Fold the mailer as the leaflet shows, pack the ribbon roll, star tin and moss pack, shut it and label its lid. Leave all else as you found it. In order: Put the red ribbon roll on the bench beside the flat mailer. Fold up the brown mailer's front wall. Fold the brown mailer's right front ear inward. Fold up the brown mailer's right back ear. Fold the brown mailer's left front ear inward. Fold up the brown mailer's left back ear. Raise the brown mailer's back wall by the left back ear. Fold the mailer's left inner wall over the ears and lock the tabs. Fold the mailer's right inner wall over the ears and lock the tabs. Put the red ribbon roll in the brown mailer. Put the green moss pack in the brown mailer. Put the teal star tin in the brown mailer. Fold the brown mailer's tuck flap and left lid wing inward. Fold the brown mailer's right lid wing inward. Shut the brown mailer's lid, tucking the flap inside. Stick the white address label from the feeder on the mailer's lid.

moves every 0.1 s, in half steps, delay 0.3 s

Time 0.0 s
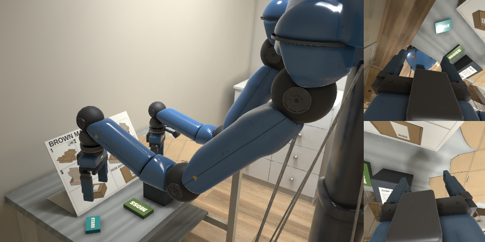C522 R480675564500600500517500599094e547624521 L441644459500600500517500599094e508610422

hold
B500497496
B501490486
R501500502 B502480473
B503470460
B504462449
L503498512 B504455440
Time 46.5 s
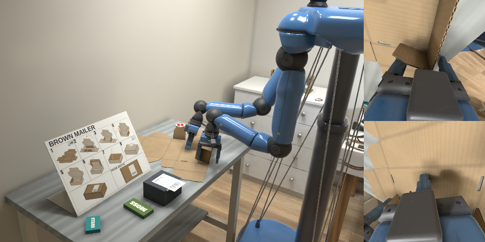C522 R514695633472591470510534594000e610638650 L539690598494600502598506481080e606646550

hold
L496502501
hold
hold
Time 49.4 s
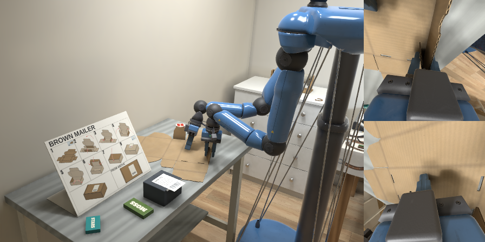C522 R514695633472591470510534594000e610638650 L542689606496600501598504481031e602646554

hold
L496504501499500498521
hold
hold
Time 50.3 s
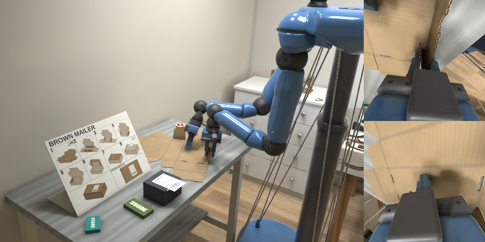C522 R514695633472591470510534594000e610638650 L542689606496600501598504481031e602646554

L493500498
L484498479
L475498459502500499500
L467496444
L463490439
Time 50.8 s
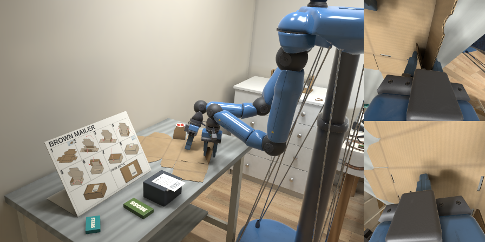C522 R514695633472591470510534594000e610638650 L541689606496600500598504481036e602646554

L463488439
L467488447
L478494469
hold
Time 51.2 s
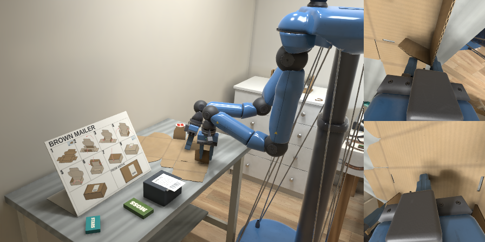C522 R514695633472591470510534594000e610638650 L535687593496600502598504481035e603646552

hold
hold
L496502501
hold
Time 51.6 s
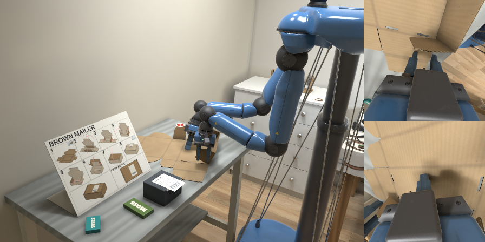C522 R514695633472591470510534594000e610638650 L532685587496600501598504481035e603646552

L483504499500486500465
L461504494499460498500
L440504491500434497500
L421506489502414496500
L414506487502404496500
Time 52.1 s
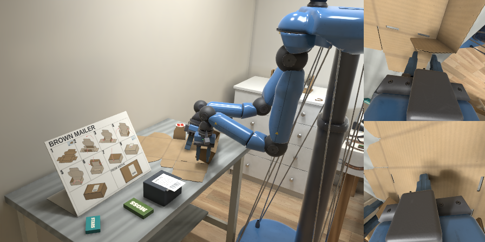C522 R514695633472591470510534594000e610638650 L531686587496600501599504485035e602646552

L412504487500402497500
L410506488502402499500
L409510489502402499500
L413520494500418497500
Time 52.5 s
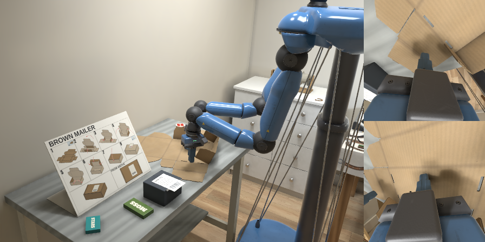C522 R514695633472591470510534594000e610638650 L516686585498600500589501545000e589645557

L420534503499448496500
L443544507497474497500
L474546509499490498500
L495536512
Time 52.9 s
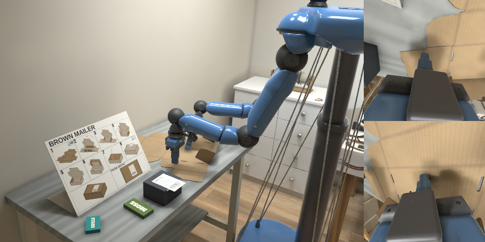C522 R514695633472591470510534594000e610638650 L497688582500600500540500592000e573640560

L500516521
L499504520504500510500
L497502515508502525500
L499500511510502533500
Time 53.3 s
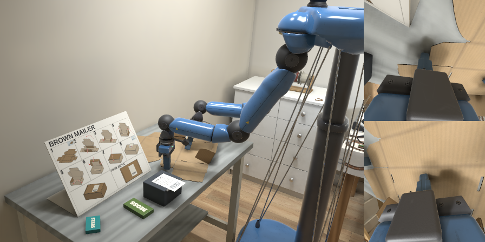C522 R514695633472591470510534594000e610638650 L490697584502600499528500596000e565636563

L500496513513502536500
L502494514512496529500
L505492515507480515500
L504486517504478505500
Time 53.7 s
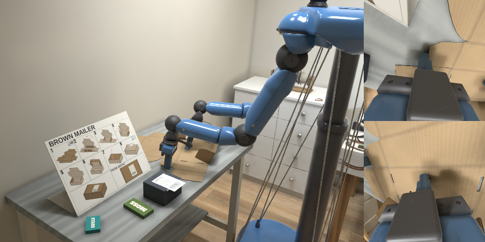C522 R514695633472592471510533594000e610638650 L490696585486599503527501596000e574640560

L504476520503488500500
R502528499 L504470526503496497500
L505466533
L508468543
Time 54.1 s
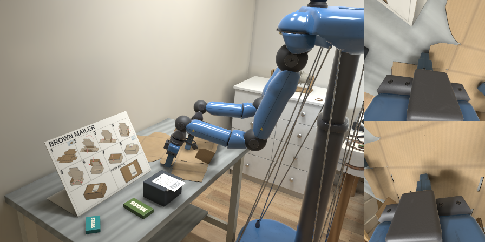C522 R514695633472591471510533594000e610638650 L490693586470595504515501599000e583643559

L509476553
L510492563505506493500
L505506567511512488500
L502510567518516481500
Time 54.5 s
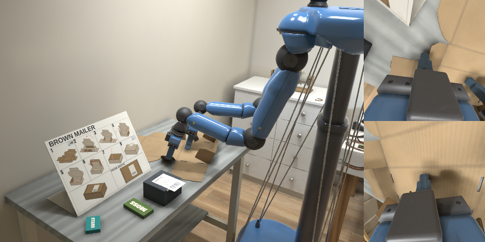C522 R514695633472591471510533594000e610638650 L491684591470595503512500599000e581643560

L505516567524514476500
L507526560526510472500
L506536553525506473500
L504540541521502479500
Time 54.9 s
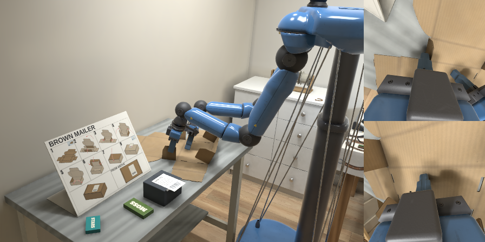C522 R514695633472591470510534594000e610638650 L494684605479597513520492598000e577641564

L501540528517500486500
L499532514509500492500
L497518505
hold
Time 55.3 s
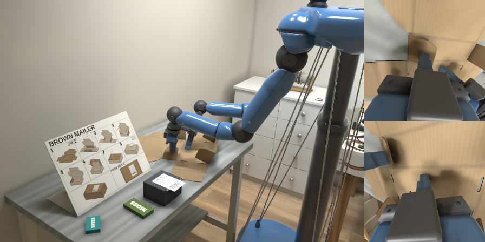C522 R514695633472591470510534594000e610638650 L496690616498595531521470593000e570638567

hold
L495492494497500500500
L492468478489500502500
L489450460480500504500
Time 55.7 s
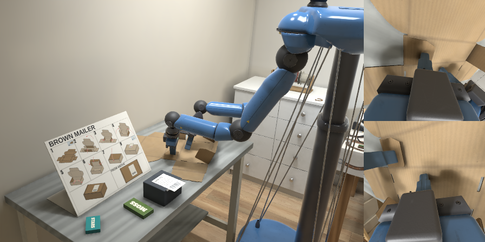C522 R514695633472591470510534594000e610638650 L496694618501594535520466592000e568637567

L488444447474498504500
L488444447477498504500
L489442457486500502500
L494456471492500499500
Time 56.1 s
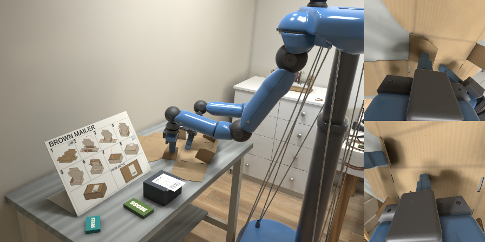C522 R514695633472591470510534594000e610638650 L495687613500596527521474594000e568637567

L495482488
hold
hold
hold
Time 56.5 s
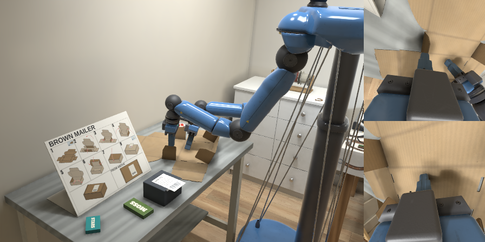C522 R514695633472591470510534594000e610638650 L494675604497599516520485597000e567637566

hold
L487510506491502487530
L478518511482502476500
L475522517478502471500
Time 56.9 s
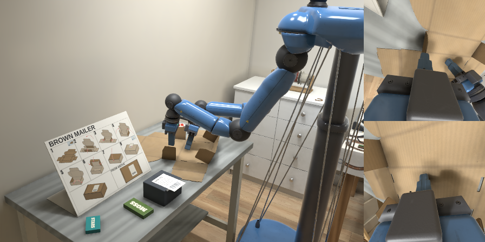C522 R514695633472591470510534594000e610638650 L494674603497599515520486597000e567637566

L475526517477502470500
L479530513482502476500
L485554507491502487500
L488572505
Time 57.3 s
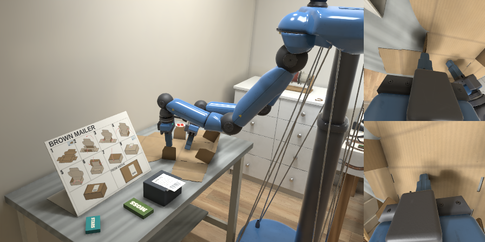C522 R514695633472591470510534594000e610638650 L491677605512599504520494598000e556629572

L494584508
L500586516
R489530499
hold
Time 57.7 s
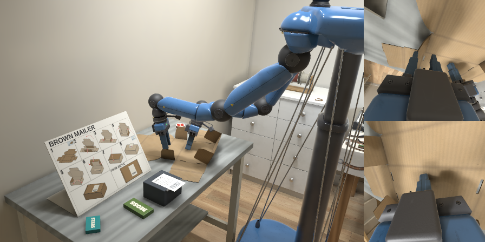C522 R515695633471591471510533594000e610638650 L488679605522597493519503598034e546619577

L497502500
hold
hold
hold
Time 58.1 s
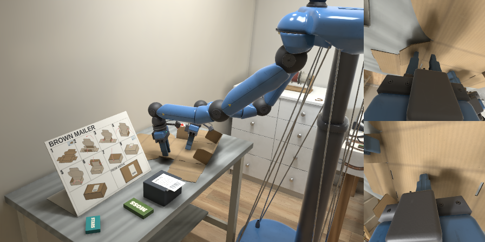C522 R515695633473591469510534593000e610638650 L489690608523597494521501598030e546620578

L493508501
L493508501
hold
hold
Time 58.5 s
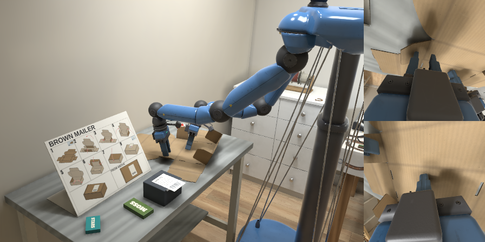C522 R515695633473591470510534593000e610638650 L489689607523597495521500598030e546620578

L493504501500500500470
hold
hold
L496506501
hold
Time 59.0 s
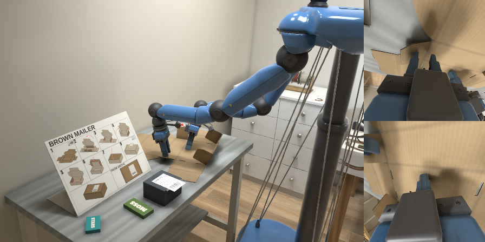C522 R515695633473591470510534594000e610638650 L489690607523597496521500598030e546620578

hold
hold
hold
L496504501
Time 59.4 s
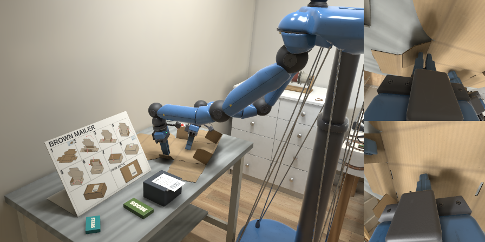C522 R515695633473591470510534594000e610638650 L489690607523597496521500598003e546620578

L504496499501500507500
L516486497503500519500
L526482493505500524500
L532484494507500526500
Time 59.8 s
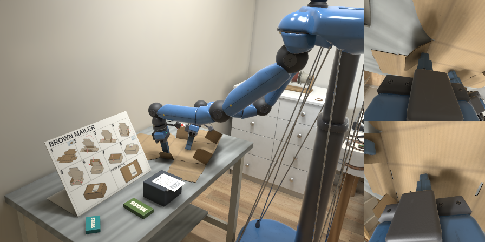C522 R515695633473591470510534594000e610638650 L489689607522597496521500598000e546620578

L533490492505500524500
L535496491504500526500
L536504493505500527500
L536510493505500527500
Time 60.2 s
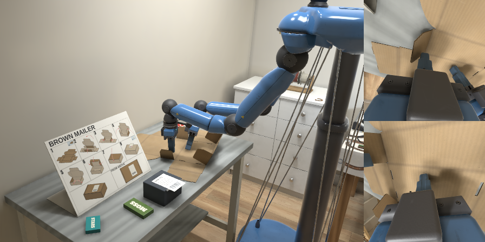C522 R515695633473591470510534594000e610638650 L496685606503600500521499598000e562633572

L534516494507500526500
L532524494505500524500
L526526493506500522500
L520524496504500517500
